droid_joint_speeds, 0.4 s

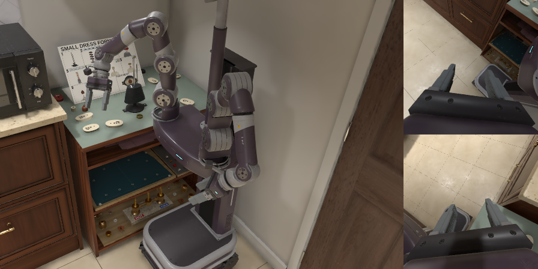R joints 42 0 5 128 -134 -55 -109, 355 -275 1001, 42 42 -80, 63 -77 -7, 66. L joints 70 4 24 120 -141 -68 -152, 252 332 939, 42 -58 -70, -82 -58 -1, 69. Torso joints 600. Base. Camera 872 1086 1884, -52 -63 -58, -80 59 7

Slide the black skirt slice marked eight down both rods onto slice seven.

[0.69, 0.03, -0.01, -0.05, -0.17, -0.06, 0.17, 0.30, 0.00, 0.00, 0.00, 0.00, 0.00, 0.00, 0.00, 0.26, 0.000, 0.000, 0.000, 0.000]
